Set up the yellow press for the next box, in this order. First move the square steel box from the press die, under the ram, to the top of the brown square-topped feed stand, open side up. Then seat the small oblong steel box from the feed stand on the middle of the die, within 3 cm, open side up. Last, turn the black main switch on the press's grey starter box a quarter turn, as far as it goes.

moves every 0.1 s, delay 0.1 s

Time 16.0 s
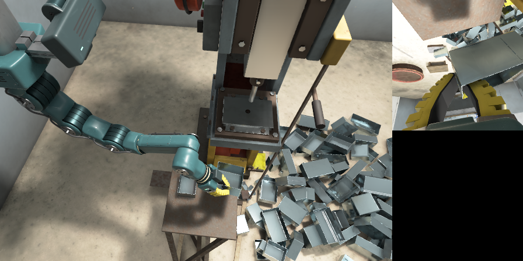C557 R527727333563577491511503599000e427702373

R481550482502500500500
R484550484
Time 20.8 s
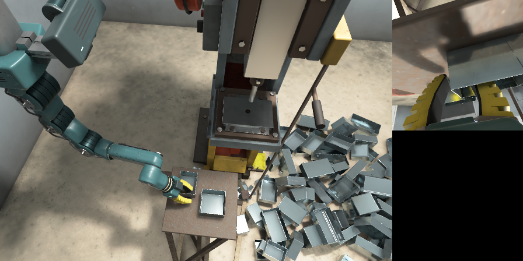C557 R494771344563577495509500600033e391726384

hold
hold
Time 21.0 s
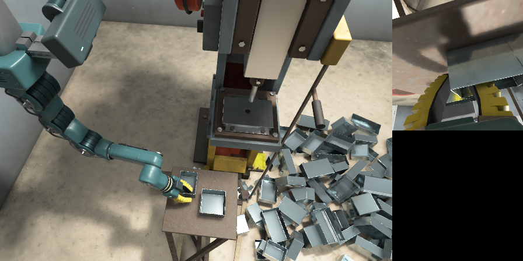C557 R494771344563577495509500600022e391726384

hold
hold
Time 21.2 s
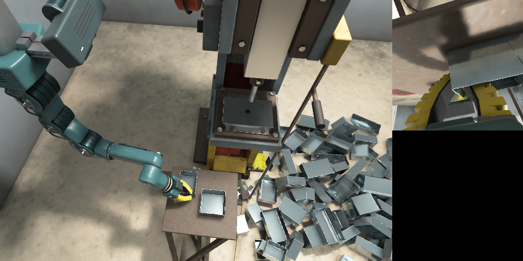C557 R494770344563577495509500600001e391726384

hold
hold
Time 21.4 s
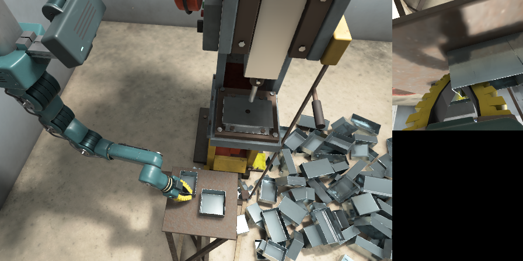C557 R494770344564577495509500600000e391726384

R500488500
R500473500
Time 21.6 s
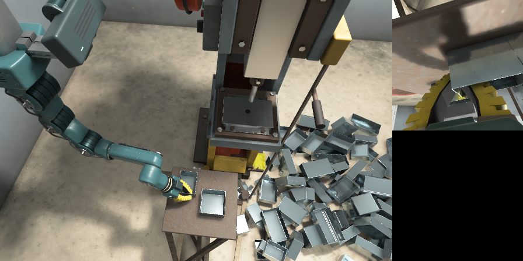C557 R494770344563577495509500600000e391726384

R503458500
R507450500500500500500
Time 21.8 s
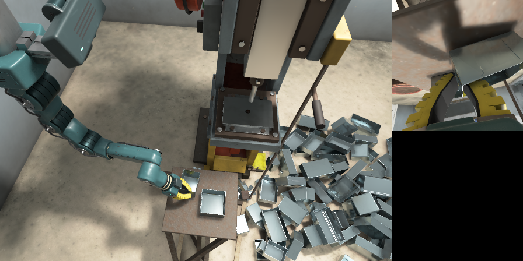C557 R493763344563577495509500600000e391726384

R515446499
R523447499
